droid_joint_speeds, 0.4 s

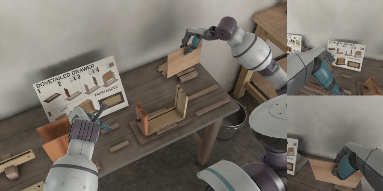R joints 75 37 -29 102 53 -78 48, 824 -163 274, 5 47 -88, 100 -4 3, 0, tips 21 45 152, 30 64 155, 6 67 154. L joints 105 97 -68 130 76 -59 79, 588 414 348, 21 -46 -86, -87 -49 5, 109, tips 21 7 153, 30 -123 155, 6 -123 154. Torso joints 451. Base. Camera -43 493 1266, 56 -26 -79, -46 -89 -3

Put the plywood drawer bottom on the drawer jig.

[0.15, -0.15, -0.13, 0.33, -0.19, -0.32, 0.49, 1.00, 0.000, 0.000, 0.000, 0.000, 0.000, 0.000, 0.000, 0.000, 0.000, 0.00, 0.00, 0.00, 0.00, 0.00, 0.00, 0.00, 0.08, 0.000, 0.000, 0.000, 0.000, 0.000, 0.000, 0.000, 0.000, 0.000, -0.001, 0.000, 0.000, 0.000]
